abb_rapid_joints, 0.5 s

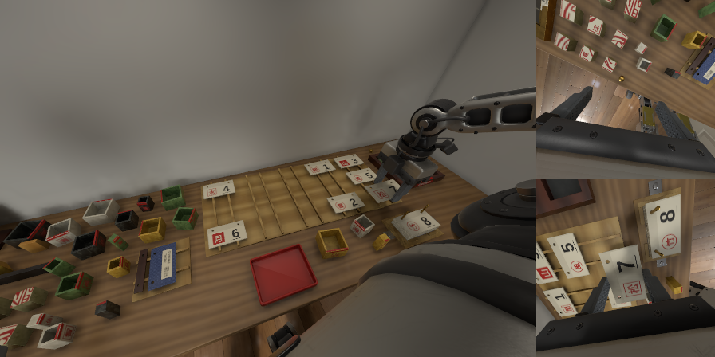R joints 41 113 -68 115 -84 60 -73, 242 -504 94, 0 0 -100, -97 23 0, 57. L joints 89 85 -89 134 90 -90 49, 300 312 154, 0 0 -100, 0 -100 0, 110. Torso joints 410. Base. Head -31 45. Camera 110 -42 486, 60 -36 -71, -52 -86 0
T_ROB_R: MoveAbsJ [40.6,113.2,-68.5,115.5,-83.7,59.9,-72.7], vmax, fine, tool0;
T_ROB_R: g_MoveTo 57.4;
T_ROB_L: MoveAbsJ [89.1,84.9,-89.4,134.1,89.8,-89.9,49.2], vmax, fine, tool0;
T_ROB_L: g_MoveTo 110.0;
Set_torso [410.1];
Set_base [0.0,0.0,0.0];
Set_head [-31.1,45.1];

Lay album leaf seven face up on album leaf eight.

T_ROB_R: MoveAbsJ [42.1,126.8,-84.0,117.7,-78.1,48.2,-89.3], vmax, fine, tool0;
T_ROB_R: g_MoveTo 54.4;
T_ROB_L: MoveAbsJ [89.1,84.9,-89.4,134.0,89.7,-89.9,49.2], vmax, fine, tool0;
